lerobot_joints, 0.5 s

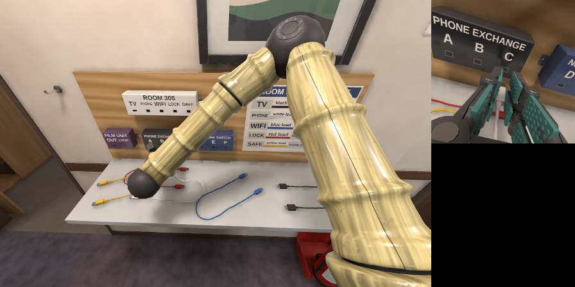R joints 123 4 56 123 47 93 136, 684 102 134, 93 -17 -34, -18 -98 0, 14. Torso joints 558. Head -7 36. Camera 137 -12 572, 80 -10 -59, -13 -99 0
{"j1.pos": 122.9, "j2.pos": 3.8, "j3.pos": 56.4, "j4.pos": 123.1, "j5.pos": 46.8, "j6.pos": 93.1, "j7.pos": 136.1, "grip.pos": 13, "t1.pos": 558.1, "pan.pos": -7.4, "tilt.pos": 36.1}

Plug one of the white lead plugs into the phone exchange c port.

{"j1.pos": 123.5, "j2.pos": 5.1, "j3.pos": 55.3, "j4.pos": 120.6, "j5.pos": 45.9, "j6.pos": 89.9, "j7.pos": 133.9, "grip.pos": 0, "t1.pos": 558.8, "pan.pos": -7.4, "tilt.pos": 36.1}
